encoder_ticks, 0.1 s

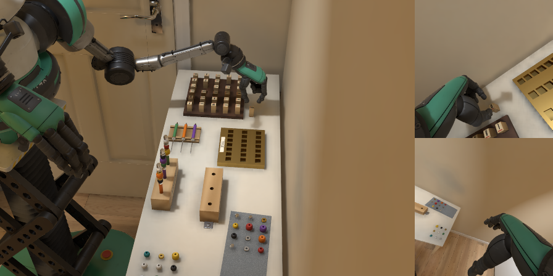R joints 99 79 -45 121 -88 104 -140, 367 -308 479, -1 0 -100, 100 0 -1, 96, tips 15 -12 123, 21 106 124, 4 106 125, -13 107 122, -28 104 102. L joints 19 27 16 86 24 -71 -3, 534 470 69, 1 -1 -100, -97 -23 0, 12, tips 15 -27 125, 15 -66 125, 7 -43 74, -10 -41 66, -21 -39 60. Torso joints 305. Base. Camera 795 -789 1036, -24 71 -66, 95 31 0
3169,2949,1531,3427,1048,3234,455,96,15,-12,123,21,106,124,4,106,125,-13,107,122,-28,104,102,2265,2350,2231,3031,2317,1235,2009,12,15,-27,125,15,-66,125,7,-43,74,-10,-41,66,-21,-39,60,305,0,0,2048

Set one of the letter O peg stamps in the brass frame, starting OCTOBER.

3169,2950,1531,3427,1048,3234,455,96,15,-12,123,21,106,124,4,106,125,-13,107,122,-28,104,102,2262,2349,2228,3034,2312,1237,2010,12,15,-27,125,15,-66,125,6,-43,74,-10,-41,65,-21,-39,59,305,0,0,2048
